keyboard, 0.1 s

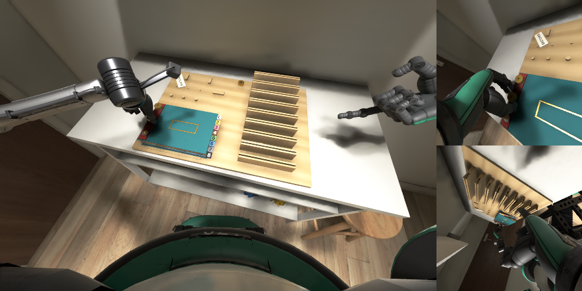R 314 208 262, -90 -27 34, -31 95 -6, 56, tips 17 21 106, 26 143 97, 6 40 64, -10 38 59, -21 38 54. L -212 375 322, 0 100 1, 56 1 -83, 29, tips 15 -25 124, 24 -69 126, 6 -68 126, -10 -40 66, -21 -39 59. Base. Head 1 52. Camera 447, 0 87 49, 100 0 0

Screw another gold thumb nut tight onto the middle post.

R> x1
